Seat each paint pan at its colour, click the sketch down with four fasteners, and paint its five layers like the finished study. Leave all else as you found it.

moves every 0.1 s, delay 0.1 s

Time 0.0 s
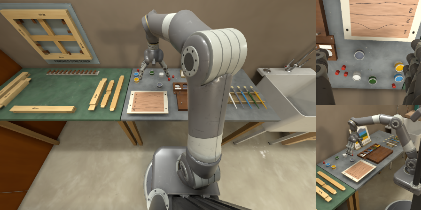C554 R492615398500600500400500502153t500408676i530590678m500590678r470590678e526533306

hold
R500497500
R500491500e500491500
R500483500e500482500
R501477500e500478500
R501474500e500479499
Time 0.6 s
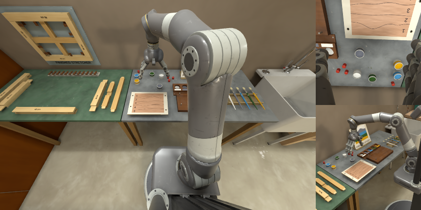C554 R492615398500600500400500502153t500408676i530590678m500590678r470590678e526534306

R500476500e500480500
R500479500e500480500
R500481500e500480500
R500481500e500480500
R500483499e500480500
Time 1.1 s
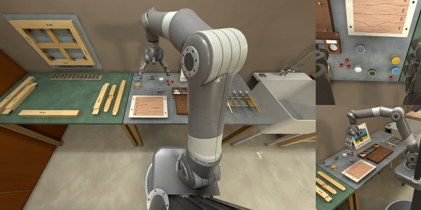C554 R492614398500600500400500502153t500408676i530590678m500590678r470590678e526534306

R500488500e500482501
hold
hold
hold
hold
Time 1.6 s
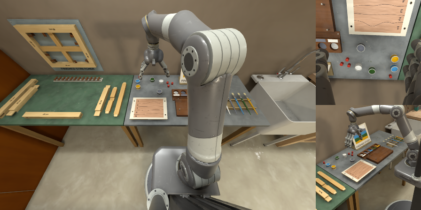C554 R492616398500600500400500502153t500408676i530590678m500590678r470590678e526533306

hold
B502500499
B511500496
B526500492
B540500487
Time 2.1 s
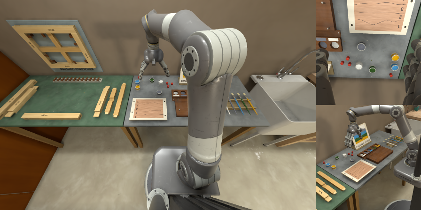C554 R492615398500600500400500502153t500408676i530590678m500590678r470590678e526533306

B550499483
B555499481
B553499483
B545499486
B534500489
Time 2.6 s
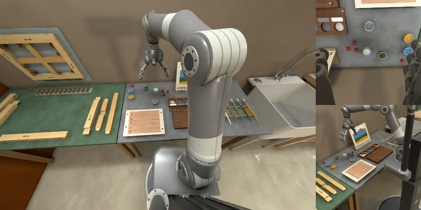C554 R492616398500600500400500502153t500408676i530590678m500590678r470590678e526533303

B519500495
hold
hold
hold
hold
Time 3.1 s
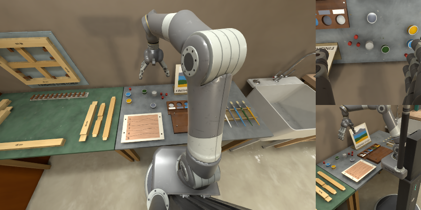C554 R492615398500600500400500502153t500408676i530590678m500590678r470590678e526533307

hold
hold
hold
hold
R500505502500504500500t500504500i500496500m500496500r500496500
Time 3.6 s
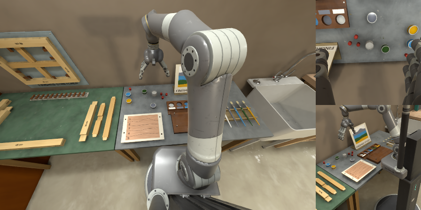C554 R492615398500600500400500502153t500408676i530590678m500590678r470590678e526533306

R500512505500509500500t500512500i500488500m500488500r500488500
R499523510500516500500
R498533514500522500500t500510499i500490499m500490499r500490499
R498540516500527500500t500508499i500490499m500490499r500490499
R498543517500530500500t500507500i500489500m500489500r500489500
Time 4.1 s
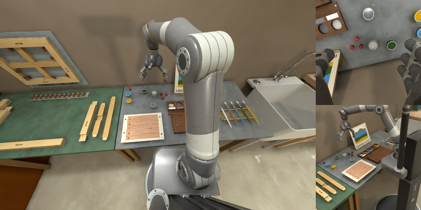C554 R492627403500600499405500530133t500421676i530576678m500576678r470576678e524536311

R498544518501530500500t500506500i500488500m500488500r500488500
R498544518501530500500t500507500i500487500m500487500r500487500
R498543518501531501500t500507500i500488500m500488500r500488500
R498543518501531501500t500508499i500488500m500488500r500488500
R499544518501530500500t500509499i500488500m500488500r500488500
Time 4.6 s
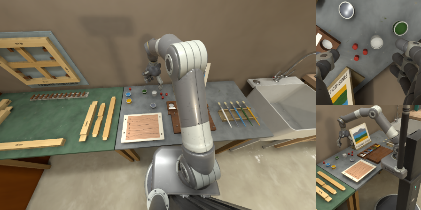C554 R491651413500600499438501578105t500430676i530558678m500558678r470558678e518546323

R498544518501530500500t500510499i500488500m500488500r500488500
R498541516501529500500t500510500i500495500m500495500r500495500
R499536513501525500500t500511500i500495500m500495500r500495500
R499526508501518501500t500511500i500498500m500498500r500498500
R500516503501511501500t500511500
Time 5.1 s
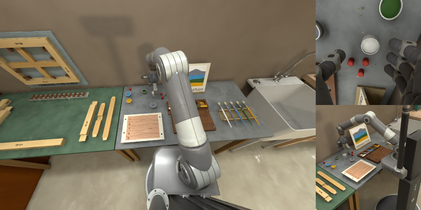C554 R490672421501600499482501598082t500442676i530547678m500547678r470547678e511560335

R500506501501505500500t500504500i500496500m500496500r500496500
R500502500t500517498i500489499m500489499r500489499
Rt500503500i500499500m500499500r500499500
Ri500503500m500503500r500503500
hold
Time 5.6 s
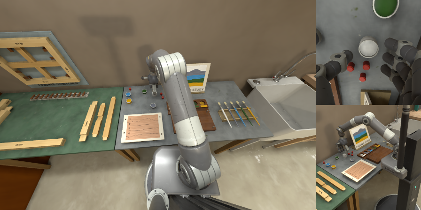C554 R490676422500600500492500600060t500457675i530540678m500540678r470540678e510562336

hold
hold
Rt500503500i500497500m500497500r500497500
R500504500t500502500i500499500m500499500r500499500
R500510500t500502500i500498500m500498500r500498500
R500517501t500502500
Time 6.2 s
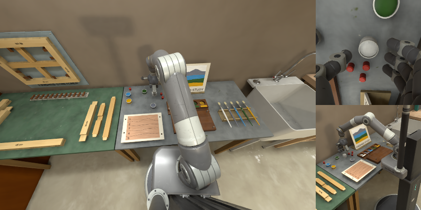C554 R490677422500600500492500600065t500455676i530543678m500543678r470543678e510562336

R500520501t500505500i500497500m500497500r500497500
R500518501t500506500i500494500m500494500r500494500
R500512500t500512500i500488500m500488500r500488500
R500505500t500512500i500488500m500488500r500488500
Rt500511500i500488500m500488500r500488500
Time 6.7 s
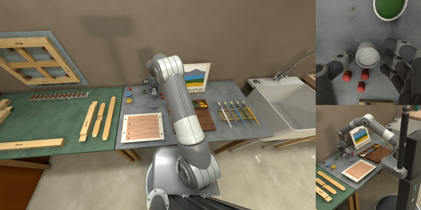C554 R490686422500600499492501600053t500461676i530537678m500537678r470537678e509567339

Rt500502500i500501500m500500499r500501500
Rt500504499i500502500m500498499r500502500
R500501500t500507497i500502499m500496498r500502499
Ri500499499r500499499
R500499500t500508498i500496499m500491499r500496499
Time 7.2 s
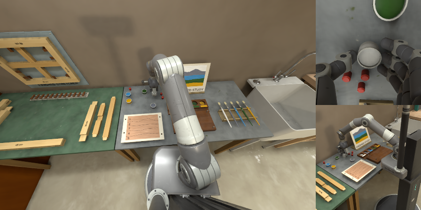C554 R489686422500600500492500600044t500468676i530531678m500535678r470531678e509567339

R500493500
R501485499t500506499m500490498
R506471495i500498500m500489498r500498500
R512460489t500506499
R526467477
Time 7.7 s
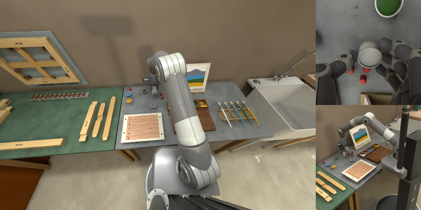C554 R491677420500600500492500600044t500469675i530527677m500535679r470527677e510563336

R539482466
R545493461
R546498459
R546500459
R545501460
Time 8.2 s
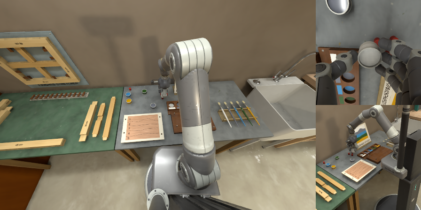C554 R513670401500600501492499600044t500468676i530527677m500535679r470527677e521545322

R537509467
R527518475
R515521487
R506518495
R502511499500500500500e496504506
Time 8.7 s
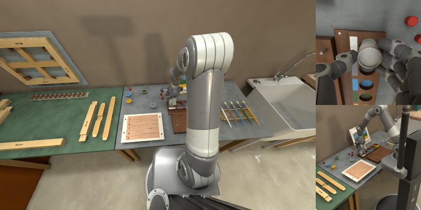C554 R528677388500600500492500600044t500468676i530527677m500535679r470527677e528539316

hold
hold
hold
hold
R499501500
R499503500
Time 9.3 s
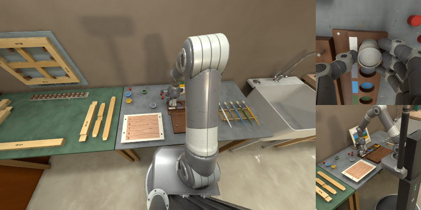C554 R528679388500600500492500600044t500468676i530527677m500535679r470527677e528540318

R499505500
R500505500
R500504499
R500504499
R500504500
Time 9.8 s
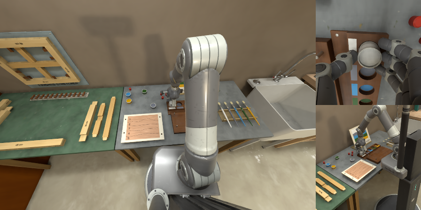C554 R528681388500600500492500600044t500468676i530527677m500535679r470527677e527541319

R500504500
R501504500
R501504500t500506499i500499500m500491498r500499500
Rt500502499m500496499
Rt500499500i500501500m500501500r500501500
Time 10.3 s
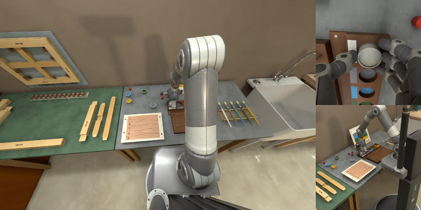C554 R528684388500600500492500600044t500468676i530526677m500535679r470526677e527542320

Rt500498500i500503500m500502500r500503500
Rt500497500i500505500m500503500r500505500
Rt500496500i500505500m500504500r500505500
Rt500490500i500512501m500509500r500512501
Rm500505500
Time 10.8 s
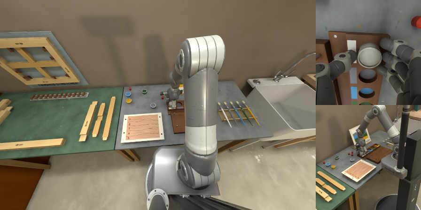C554 R528684388500600500492500600052t500464676i530531677m500539679r470531677e527542320

Ri500509501m500502500r500509501
Rm500499499
hold
hold
R500499500
hold
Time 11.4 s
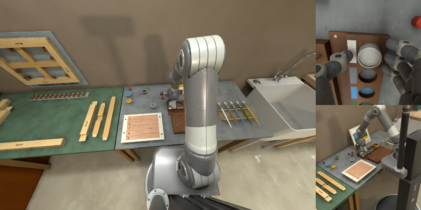C554 R528684388500600500492500600062t500457676i530541678m500542678r470541678e527542320

hold
hold
R500494500
R498486500
R491477499
R481472498t500497500i500503500m500503500r500503500
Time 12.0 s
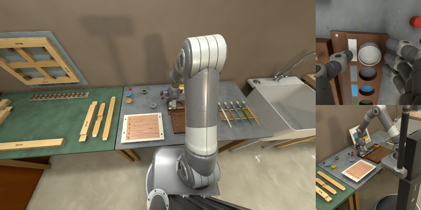C554 R528681388500600500492500600062t500457676i530541678m500542678r470541678e527541318

R465481497
R451493496t500497500i500503500r500503500
R444500496
R445501495
R450501495
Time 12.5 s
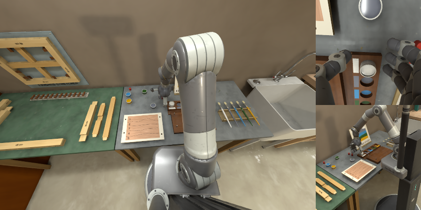C554 R507673386500600500492500600067t500454676i530544678m500544678r470544678e520538313

R457502496
R472507498
R488510499
R498507500
R500502500
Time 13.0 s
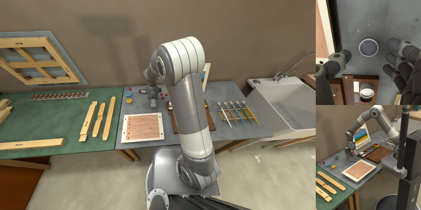C554 R489676384500600500492500600068t500454676i530544678m500545678r470544678e512541314

hold
hold
hold
hold
R500505500t500501500i500499500m500499500r500499500
R500511501t500504500i500498500m500498500r500498500
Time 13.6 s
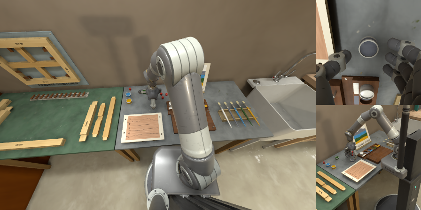C554 R488676384500600500492500600068t500454676i530544678m500545678r470544678e512541314

R500517501t500501500i500499500m500499500r500499500
R500520501t500504500i500498500m500498500r500498500
R500518501i500497500m500497500r500497500
R500512500t500511500i500488500m500489500r500488500
R501505500t500512500i500488500m500488500r500488500
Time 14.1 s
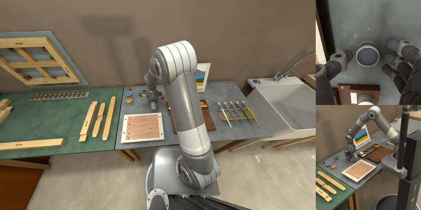C554 R488686385500600500492500600062t500457676i530541678m500542678r470541678e510545319

Rt500512500i500488500m500488500r500488500
R500500500t500501500i500499500m500501500r500499500
Rt500503499i500499499m500499499r500499499
Rt500505498i500499499m500497499r500499499
Rt500508498i500497499m500495499r500497499
R500498500
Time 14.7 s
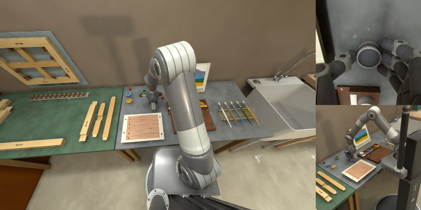C554 R488686385500600500492500600045t500467676i530531678m500534678r470531678e510546319

R500491500t500507499i500497500m500493499r500497500
R502482500i500497500m500492499r500497500
R511467501m500491499
R523459502t500506499i500498500r500498500
R542469503t500507498i500498500m500490498r500498500
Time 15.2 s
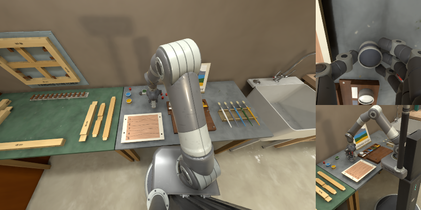C554 R490678385500600500492500600043t500469675i530527677m500535678r470527677e512542315

R557486504m500489498
R564497505
R566499506
R565500505
R563501505
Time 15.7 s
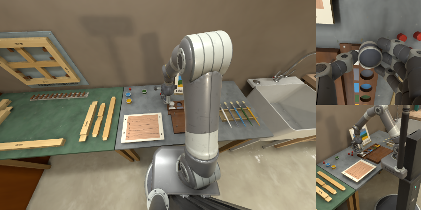C554 R520670387499600500492500600043t500470675i530525677m500535679r470525677e526537312

R554509504
R541517503
R523520502
R509518501
R502511500
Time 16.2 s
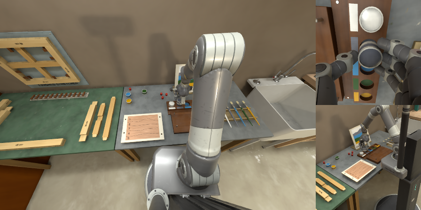C554 R545676389499600500492500600043t500470675i530525677m500535679r470525677e535539317

hold
hold
hold
R500501500
R500503499
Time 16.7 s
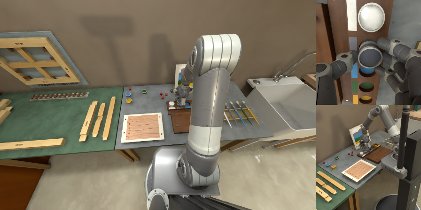C554 R546679389500600500492500600043t500470675i530525677m500535679r470525677e535540319

R500504499
R500504499
R500505500
R500505500
R500504500
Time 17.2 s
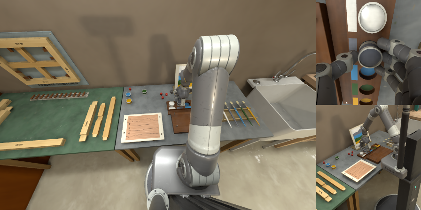C554 R546681389500600500492500600043t500470675i530525677m500535679r470525677e535541321

R500504500e495503503
R500504500e495503503
R499505500500500499500e498502503
R500504500t500503500m500494499e500502502
Rt500499500m500499500e500501501
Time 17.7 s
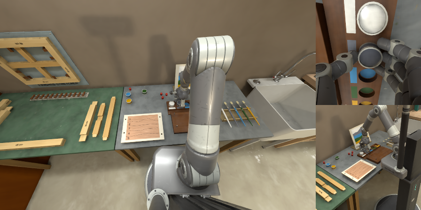C554 R546684389500600500492500600043t500470675i530525677m500535679r470525677e534543322

Rt500498500i500502500m500502500r500502500
Rt500498500i500503500m500503500r500503500
Rt500497500i500505500m500504500r500505500
Rt500492500i500511501m500507500r500511501
Rt500490500i500513501m500507500r500513501
